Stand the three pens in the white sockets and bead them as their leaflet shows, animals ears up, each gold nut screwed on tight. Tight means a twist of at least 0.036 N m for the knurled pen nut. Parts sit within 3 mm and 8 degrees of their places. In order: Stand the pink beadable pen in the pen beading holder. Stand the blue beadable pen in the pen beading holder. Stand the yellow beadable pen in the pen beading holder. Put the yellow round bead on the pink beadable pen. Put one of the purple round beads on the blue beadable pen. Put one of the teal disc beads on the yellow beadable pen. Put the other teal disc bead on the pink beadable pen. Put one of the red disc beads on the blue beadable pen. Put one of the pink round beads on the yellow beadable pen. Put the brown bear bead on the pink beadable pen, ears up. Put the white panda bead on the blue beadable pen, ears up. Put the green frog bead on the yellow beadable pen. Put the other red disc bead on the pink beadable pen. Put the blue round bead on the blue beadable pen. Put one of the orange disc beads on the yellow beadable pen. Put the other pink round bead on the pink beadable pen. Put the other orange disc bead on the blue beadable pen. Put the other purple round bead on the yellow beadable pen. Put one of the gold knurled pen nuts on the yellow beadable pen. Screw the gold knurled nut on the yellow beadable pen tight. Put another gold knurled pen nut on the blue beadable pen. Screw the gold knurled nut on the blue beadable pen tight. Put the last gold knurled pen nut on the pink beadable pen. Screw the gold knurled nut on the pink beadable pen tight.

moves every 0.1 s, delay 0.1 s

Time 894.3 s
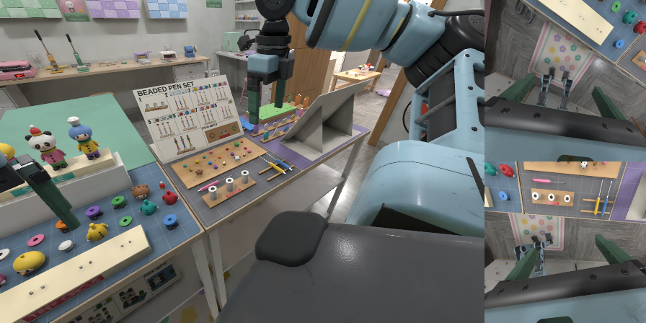C537 R515545359499600500558500582110e586511336 L441548271500600501557499582110e410508200 E445537

hold
R500497500 L500497500e497506502
R500489500e501486497 L501489500e495512508
R500480499e502475495 L501480500500500501500e495512511
R501475499501500501500e502470494 L500475500e498506511
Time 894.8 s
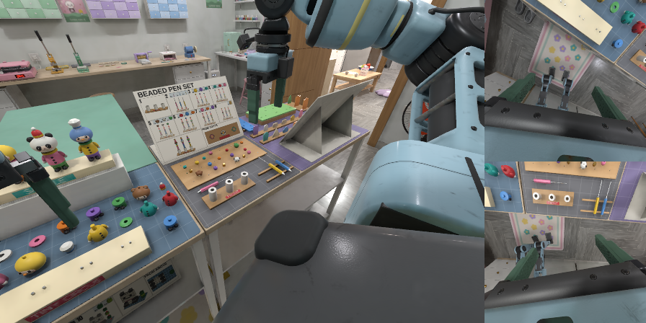C537 R514545359499600500558500582110e586512336 L440548271500600501557499582110e409513202 E445537

R501475500e501470495 L500475500e501502510
R500478501500500500500e500471496 L500479500500500500500e502501508
R499486501e499476498 L500487501e502504507
R499496500499500499500 L499497501e500510507
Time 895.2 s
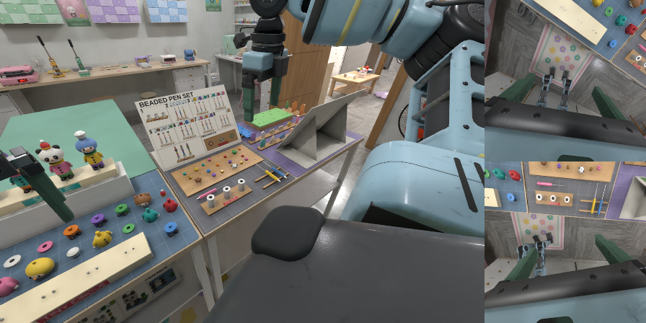C537 R512545361499600501558500582110e583509335 L438548273499600501557499582110e406525208 E445537

Le501511505
R500501500
L501498500500500500500
hold
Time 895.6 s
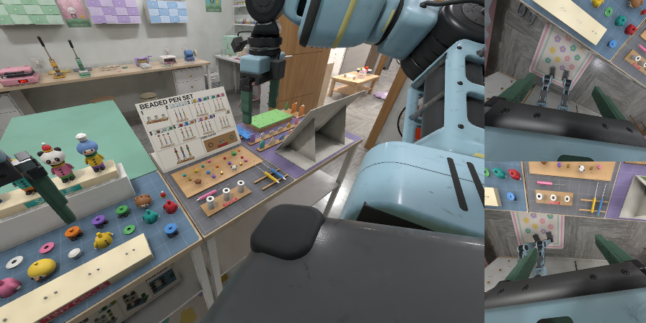C537 R511546361500600500558500582110e582508335 L437549273499600501557499582110e406529211 E445537

hold
B500499499
B501497498
L500499500 B501494497
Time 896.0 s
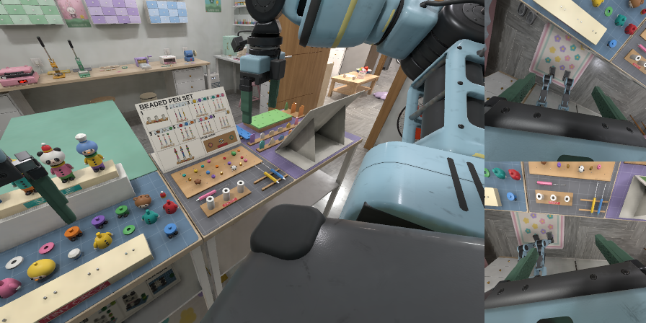C537 R511546361500600500558500582110e582508336 L437549273500600501557499582110e406529211 E445537

B502491495
B502489494
B502487493
B503484491
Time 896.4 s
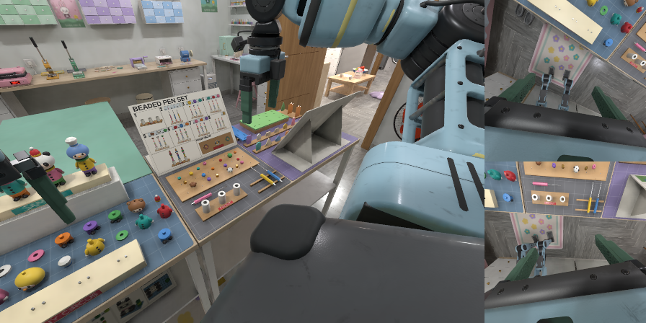C537 R511546361499600500558500582110e582508335 L437549273500600501557499582110e406529210 E445537

B504482490
B504480489
B504478487
B504476486
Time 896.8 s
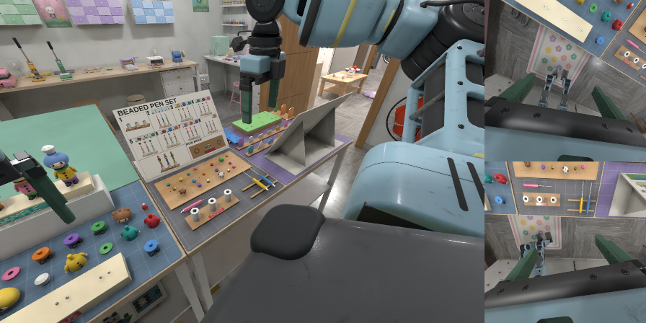C537 R511546361499600500558500582110e582508335 L437549273500600501557499582110e406529209 E445537

B504474485
B505471484
B506470483
B506468482
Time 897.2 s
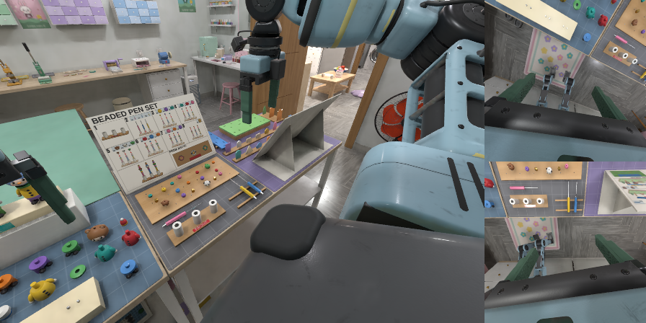C537 R511546361499600500558500582110e581508335 L437549273500600501557499582110e405529209 E445537

B506467482
B506465481
B506464480
B506463479
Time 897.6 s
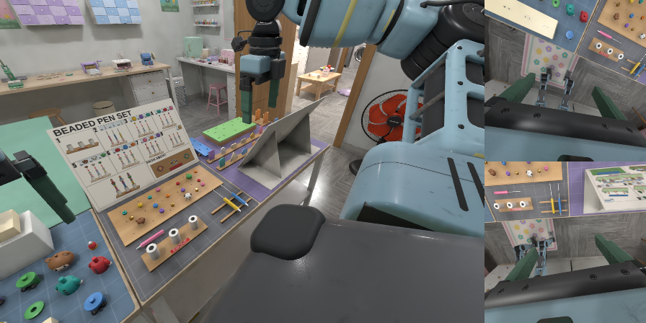C537 R511546361499600500558500582110e581508334 L437549273500600501557499582110e405529208 E445537

B506462478
B507461478
B507461478
B507460478
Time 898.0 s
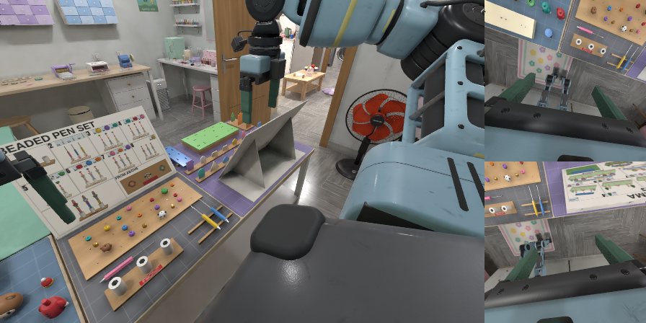C537 R511546361499600500558500582110e581508334 L437549273500600501557499582110e405529208 E445537

B507460477
B507459477
B507459477
B507459477
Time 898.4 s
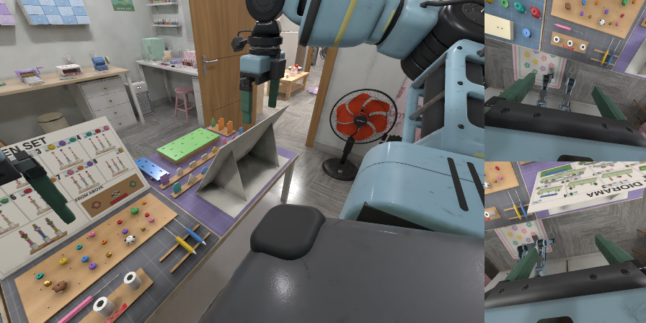C537 R511546361499600500558500582110e581508334 L437549273500600501557499582110e405529208 E445537

B507459477
R500500500 B507460477
B507460477
B507461478
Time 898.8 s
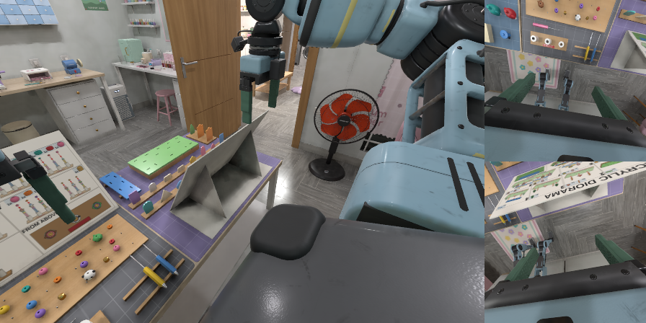C537 R511546361499600500558500582110e580508334 L437549273500600501557499582110e405529208 E445537

B507461479
B507462479
B506464479
B506465480
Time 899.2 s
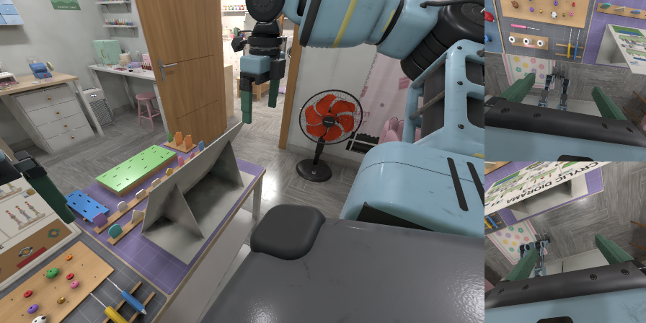C537 R511546361499600500558500582110e581508334 L437549273500600501557499582110e405529208 E445537

B506466481
B506467482
B505469483
B505471483
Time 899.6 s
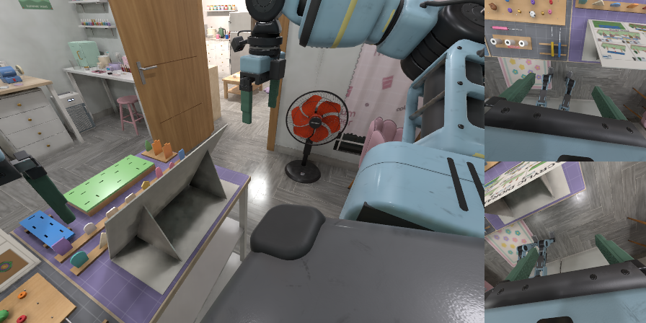C537 R511546361499600500558500582110e581508334 L437549273500600501557499582110e405529208 E445537

B505473484
B505475486
B504477487
B504479488
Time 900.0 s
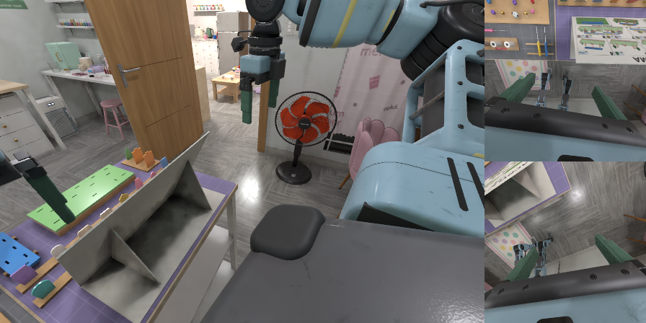C537 R511546361499600500558500582110e581508334 L437549273500600501557499582110e405529209 E445537

B503481489
B503483491
B503485492
B503488493
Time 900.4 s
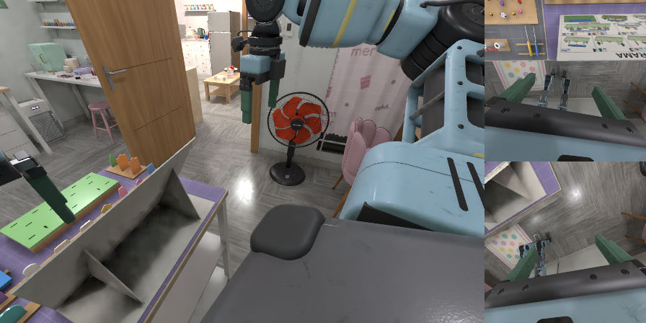C537 R511546361499600500558500582110e582508335 L437549273500600501557500582110e406529210 E445537

B502490494
B501493496
B501495497
hold
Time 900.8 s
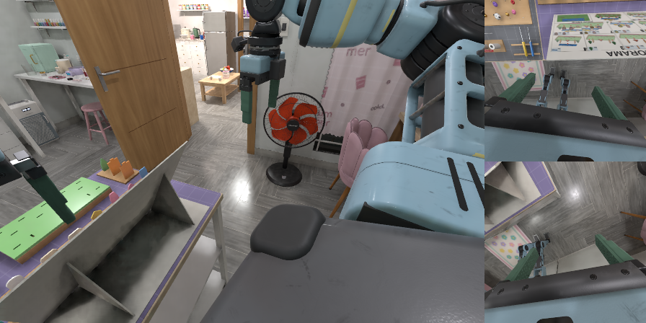C537 R511546361499600500558500582110e582508335 L437549273500600501557500582110e406529210 E445537

hold
hold
hold
hold
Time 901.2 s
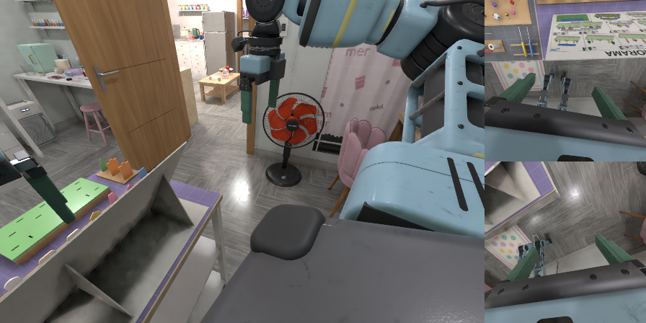C537 R511546361499600500558500582110e583508336 L437549273500600501557499582110e406529211 E445537

hold
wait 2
E503500
E518502
E544506
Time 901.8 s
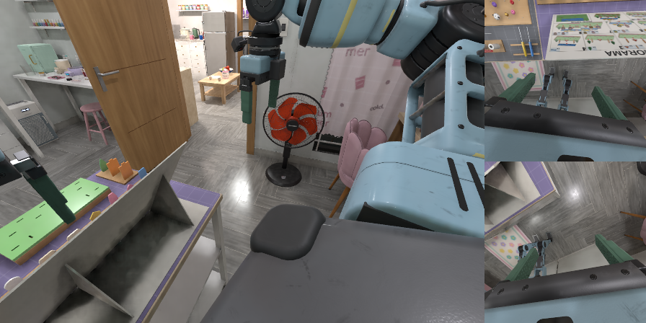C537 R511546361499600500558500581110e583508335 L437549273500600501558499582110e406529211 E445537

E575510
E606514
E631517
E649520
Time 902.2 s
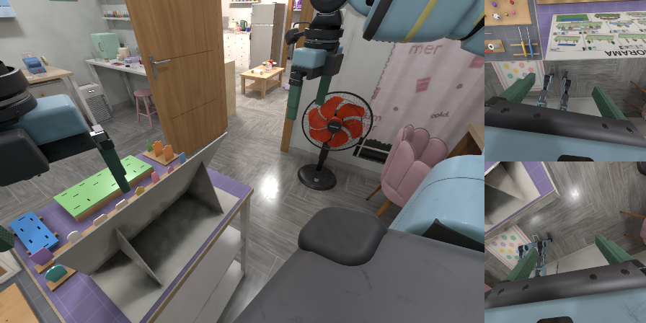C539 R546545354500600500577500564110e608507311 L452548288500600501577499564110e405528236 E460539

E658521
E659521
E649520
E631517
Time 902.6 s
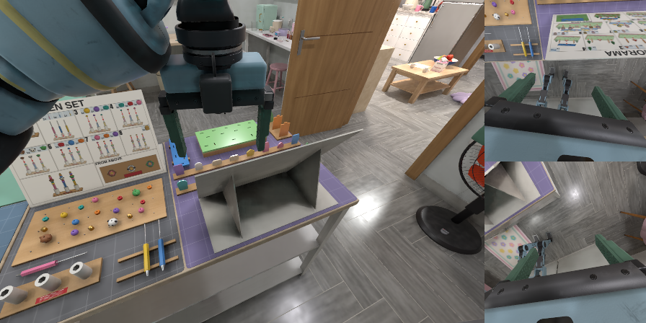C544 R615543301500600501600500503110e637505228 L500546306501600501600499504110e431526293 E498544

E604514
E572510
hold
hold
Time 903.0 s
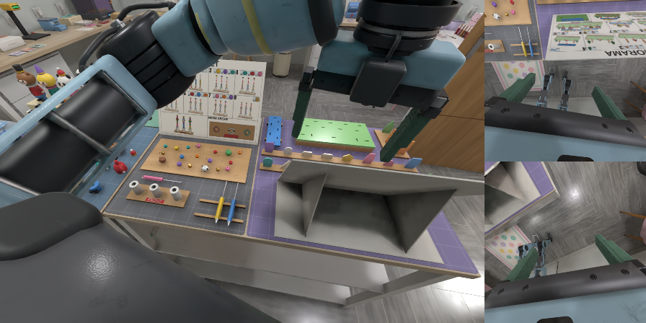C548 R636542238500600501589500455110e621503164 L538545298501600501590499456110e471525319 E526548

hold
hold
hold
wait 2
L493504504500502501460e492498504
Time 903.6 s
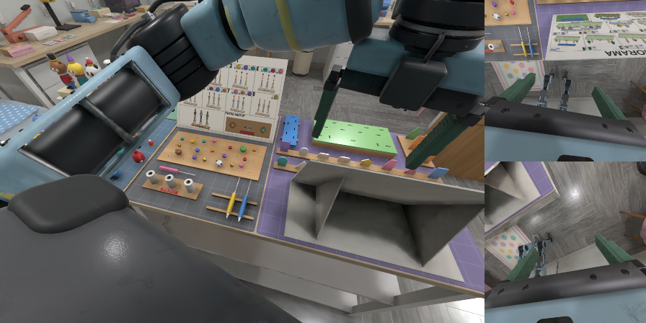C548 R636542230500600501587500450110e617503157 L542545296501600500587499450110e477524321 E530548

L485510508499505502460e481496509
L473517514498510504460e469494513
Re499498500 L463523520497513506460e458491513
L458527523497515507460e452489512
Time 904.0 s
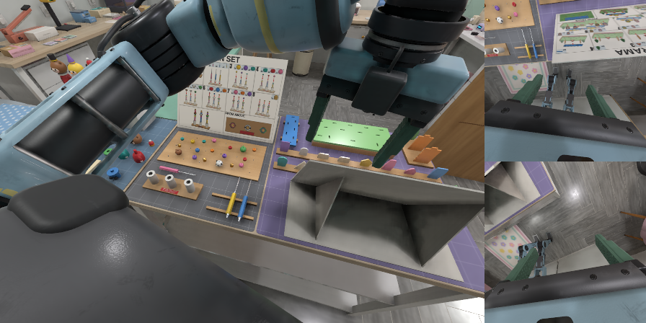C548 R636542230500600501587500450110e617503157 L536549299498600500583502444077e469524324 E530548

L457528523497515507463e454491509
L457526523497515507500e457489505
L456527523496515507500e459492503
L456528524496515507500e463501503
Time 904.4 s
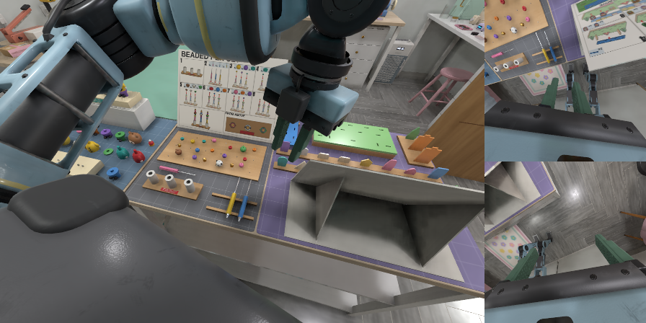C548 R636542230500600501587500450110e617503157 L517561309487599497568507427026e450519328 E530548

L457527524497516506500e466509503
L457527524497516507500e468507501
L457527524498515507500e470508500
L458526524498515507500e470512500
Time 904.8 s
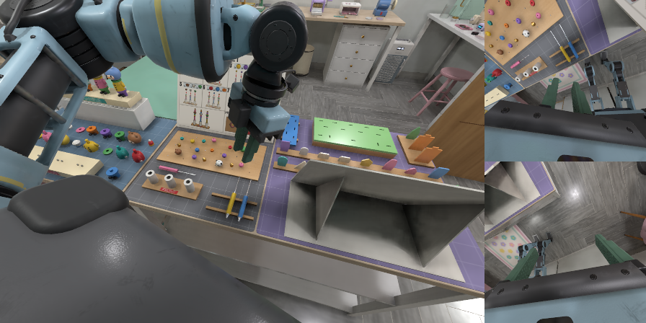C548 R636541230500600501587500450110e617503157 L498572319477597496548508413026e434520329 E530548

L457527523497516507500e469515499
L457527524497516507500
L457527524497515507500
L458527524497515506500
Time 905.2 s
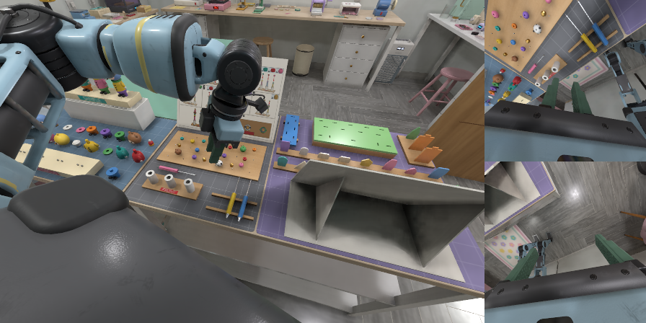C548 R636541230500600500587500450110e617503157 L480584330467594499526508404026e421526328 E530548

L458528524498516506500
L458527525498516507500e476510493
L458527525497515507500e477508492
L458527525497515506500e477510491
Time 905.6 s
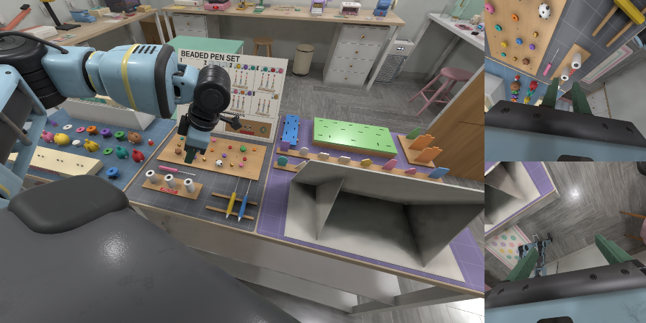C548 R636541230500600501587500450110e617503157 L462596340458591504502506400026e409532326 E530548

L459529524498515506500e478511491
L465534520498513506500
L473537516499510504500
L485531509500506502500
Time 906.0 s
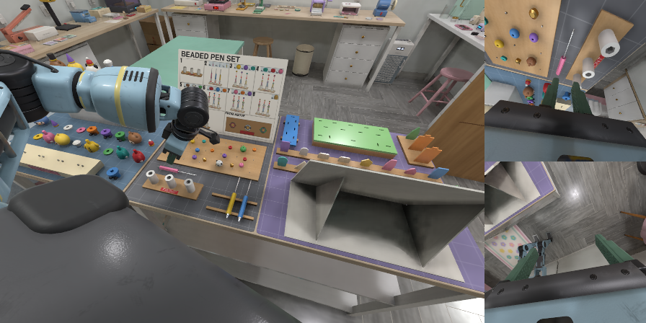C548 R636542230500600501587500450110e617503157 L445609350451587510481501402026e401538322 E530548

L494522503500503501500
L499512501
L500505500
L501501500
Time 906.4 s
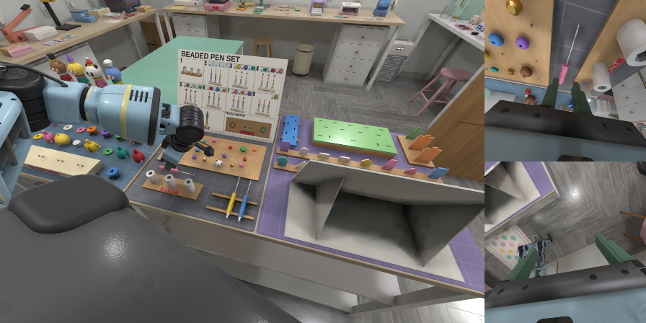C548 R636541230500600501587500450110e617503157 L440619353450586512475500403026e401542322 E530548

hold
hold
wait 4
L501505502
L501509503500501500500
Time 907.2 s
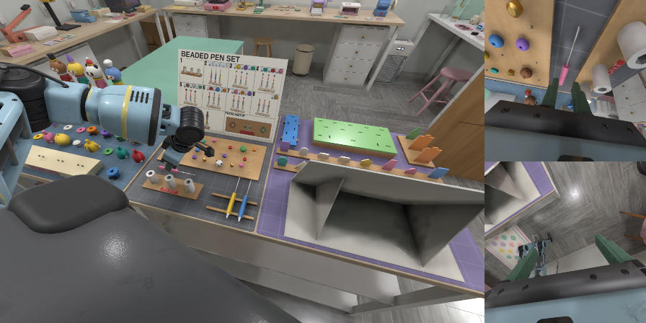C548 R636541230500600501587500450110e617503157 L441620353450586513475500403026e401542322 E530548

L501512502
L501513501
L500512501
L500509500500500500494
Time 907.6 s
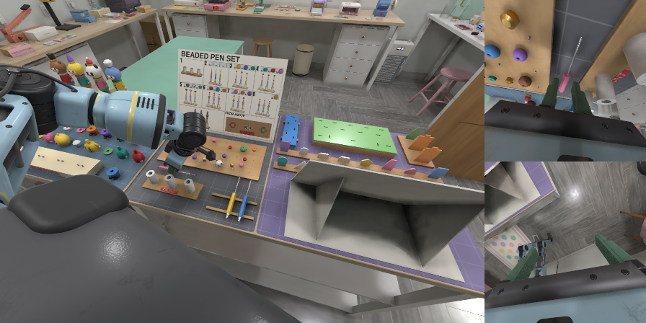C548 R636541230500600501587500450110e617503157 L441625354450586513474500403026e403544323 E530548

L500505500
L500502500500500500494
hold
L500500500500500500495
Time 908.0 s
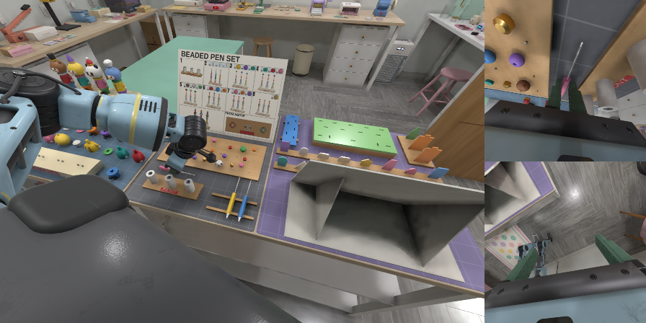C548 R636541230500600501587500450110e617503157 L441627354450586513475500403014e403545323 E530548

hold
L500498500
L500492500
L500483499500500499496
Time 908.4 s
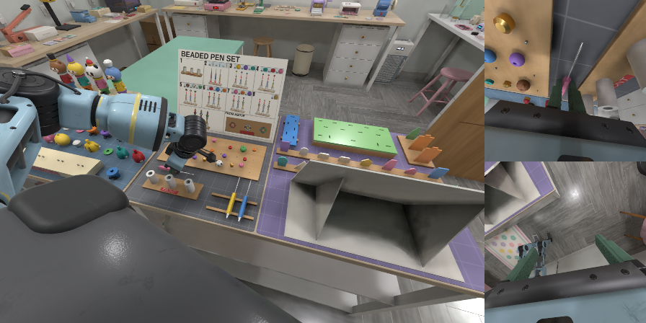C548 R636541230500600501587500450110e617503157 L441626354450586513475500403013e403545323 E530548

L499473498499500494500
L497467497497500488500
L494469494494499479504
L492474492492499472500
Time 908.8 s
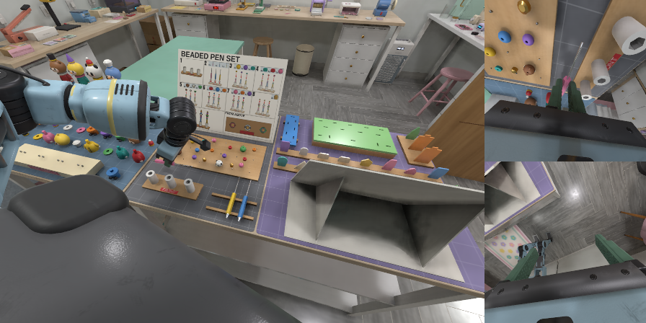C548 R636542230500600501587500450110e617503157 L440614353462592511474500403013e396541319 E530548

L491479490491499466500
L491482489490500462500
L491482488490500460500
L491482489489499459500
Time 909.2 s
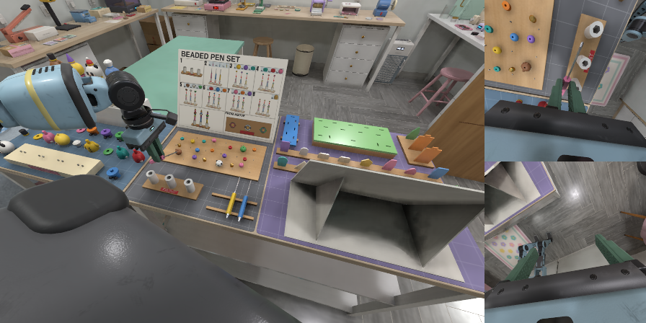C548 R636542230500600501587500450110e617503157 L436605348512599497475500403013e375542301 E530548

L490481489489499459500
L489480490490499460500e484509468
L489481490490499463500e490510477
L490485492491500467500e495508486
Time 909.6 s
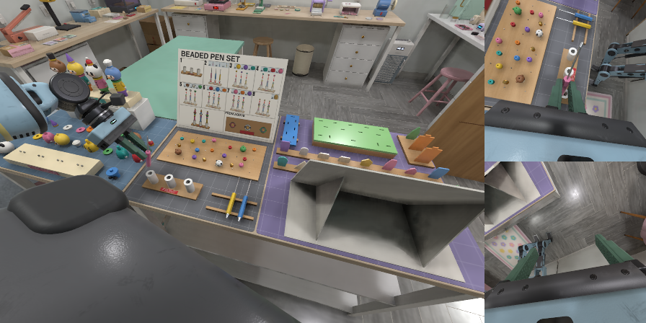C548 R636541230500600501587500450110e617502157 L431597344565575484476500403013e364544284 E530548

L494495495494500478500
L497506497497500488500
L499508498
L499504500
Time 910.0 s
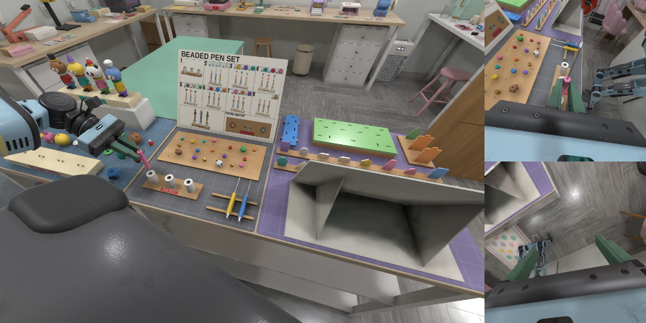C548 R636542230500600501587500450110e617503157 L429596342583552479476500403013e363547281 E530548

L500501500500500500500
hold
hold
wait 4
L499503501
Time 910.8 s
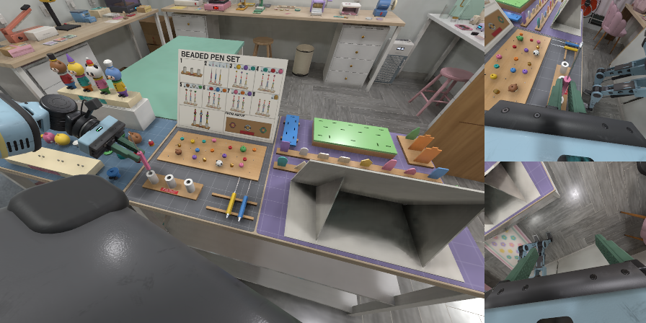C548 R636542230500600501587500450110e617503157 L429597342583552479476500403013e363547281 E530548

L498505501500501499500
L498506501
L498507501499501500500
L499509500
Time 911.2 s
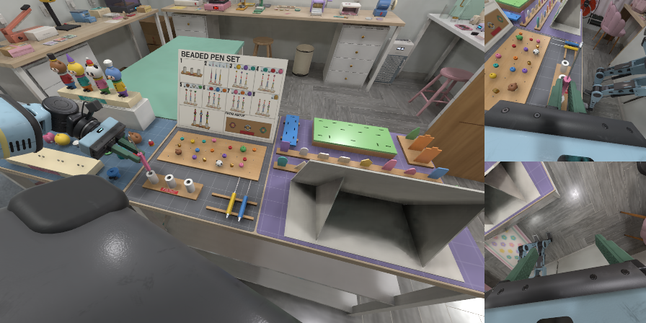C548 R636542230500600501587500450110e617503157 L428599342583551479475500403013e363547282 E530548

L500511500
L500509500
L500505500
L500503500
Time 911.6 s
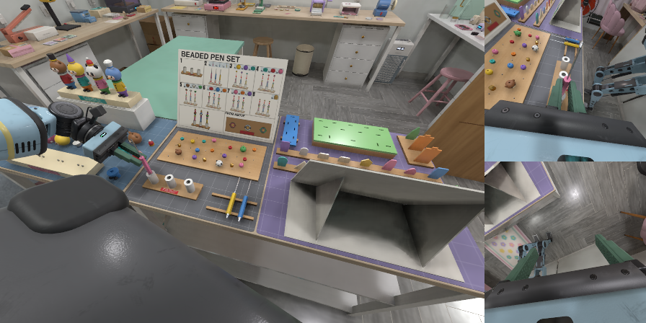C548 R636542230500600501587500450110e617503157 L428603342583551478474499403013e364547284 E530548

L500504500
L500508500
L500513500
L500515500
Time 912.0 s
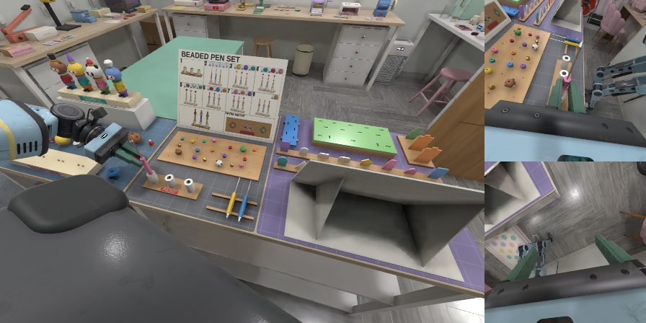C548 R636542230500600501587500450110e617503157 L428605342583551478474500403013e365547285 E530548

L500514500
L500510500
L500506500
hold
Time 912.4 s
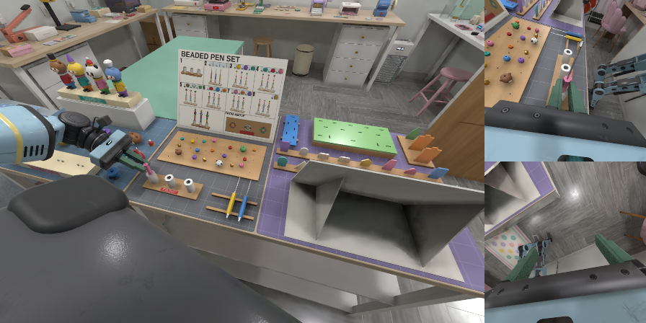C548 R636542230500600501587500450110e617503157 L428610342583551478474500403013e366546288 E530548

hold
L500501500501500500518
hold
hold
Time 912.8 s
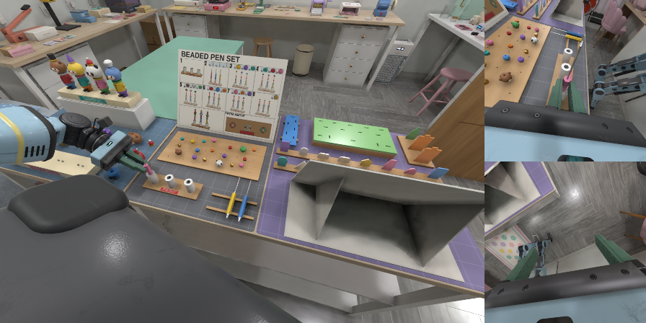C548 R636542230500600501587500450110e617503157 L428611342583551478474500403013e366546288 E530548

hold
L499499500
L493496502
L486491504500500502500
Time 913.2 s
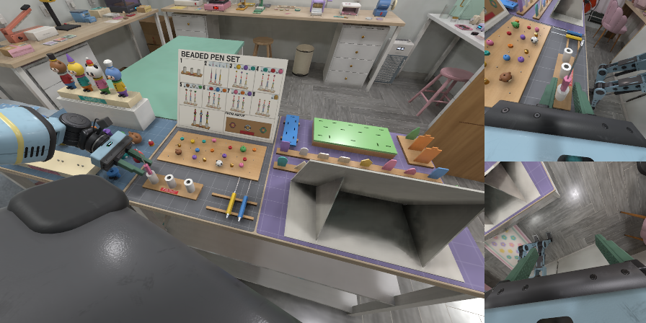C548 R636542230500600501587500450110e617503157 L428611342583551478474500403031e366546288 E530548

L483480504502501511500
L484469504505501522500
L492464502506499532500
L502466500505495537495e498499494
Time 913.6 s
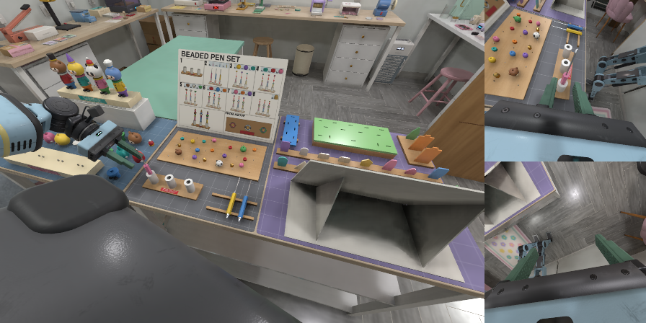C548 R636542230500600501587500450110e617503157 L421603344574564479474499404031e364546282 E530548

L521480497499488535500
L537495493494482529500
L546506489490478524500
L548508489489477520500
